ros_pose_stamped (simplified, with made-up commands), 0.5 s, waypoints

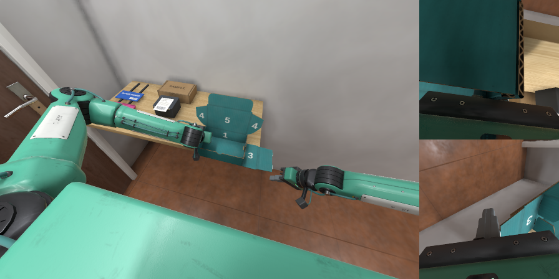R 454 -181 -13, 25 55 -80, -3 83 56, 0. L 585 171 28, 69 -1 -73, 1 100 0, 9. Base. Head 15 51. Camera 126 18 586, 61 16 -78, 26 -97 0
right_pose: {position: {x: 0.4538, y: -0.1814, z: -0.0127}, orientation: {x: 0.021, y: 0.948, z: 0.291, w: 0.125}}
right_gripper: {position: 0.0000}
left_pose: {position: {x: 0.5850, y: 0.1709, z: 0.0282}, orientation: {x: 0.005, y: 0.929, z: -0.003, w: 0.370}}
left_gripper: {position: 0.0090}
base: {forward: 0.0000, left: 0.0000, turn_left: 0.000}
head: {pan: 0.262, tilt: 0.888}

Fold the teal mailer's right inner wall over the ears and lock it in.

right_pose: {position: {x: 0.4790, y: -0.1725, z: -0.0027}, orientation: {x: 0.021, y: 0.948, z: 0.290, w: 0.125}}
left_pose: {position: {x: 0.5868, y: 0.1722, z: 0.0200}, orientation: {x: 0.000, y: 0.923, z: -0.002, w: 0.385}}
left_gripper: {position: 0.0002}
base: {forward: 0.0004, left: 0.0000, turn_left: -0.001}
